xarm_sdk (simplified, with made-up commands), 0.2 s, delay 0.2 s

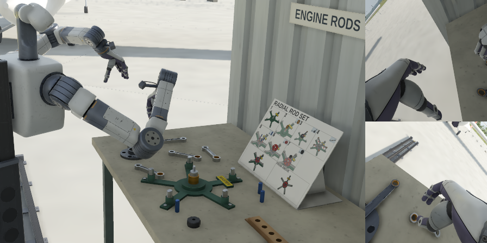R 519 -189 133, -1 1 -100, 37 93 0, 35, tips 15 21 124, 23 72 125, 7 70 125, -10 40 66, -22 39 59. L 484 24 269, 0 0 -100, -100 0 0, 96, tips 15 12 123, 21 -106 124, 4 -106 125, -13 -107 122, -28 -104 102. Base. Camera -850 -1689 796, 68 66 -32, 70 -71 3
right.set_servo_cartesian([519.3, -189.5, 132.6, 179.9, -0.9, 158.2])
right.set_gripper_position(309)
right.move_thumb(15.1, 21.1, 124.3)
right.move_index(23.3, 71.7, 125.0)
right.move_middle(6.6, 70.3, 125.1)
right.move_ring(-10.0, 39.8, 65.8)
right.move_little(-21.6, 38.8, 59.3)
left.set_servo_cartesian([483.6, 24.2, 268.9, 180.0, 0.0, -90.0])
left.set_gripper_position(850)
left.move_thumb(15.1, 12.0, 123.1)
left.move_index(21.1, -105.6, 124.2)
left.move_middle(4.0, -106.2, 125.3)
left.move_ring(-12.5, -106.9, 121.5)
left.move_little(-28.1, -104.4, 102.2)
base.move(0.0, 0.0, 0.0)

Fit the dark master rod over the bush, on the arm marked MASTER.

right.set_servo_cartesian([492.2, -190.1, 124.6, 179.9, -0.8, 176.9])
right.set_gripper_position(229)
right.move_thumb(15.2, 25.9, 123.7)
right.move_index(23.3, 70.1, 125.0)
right.move_middle(5.8, 68.3, 124.6)
right.move_ring(-10.0, 39.9, 65.7)
right.move_little(-20.9, 38.8, 58.8)
left.set_servo_cartesian([483.7, 24.4, 268.9, 180.0, 0.0, -90.0])
base.move(0.0, -0.1, 0.0)
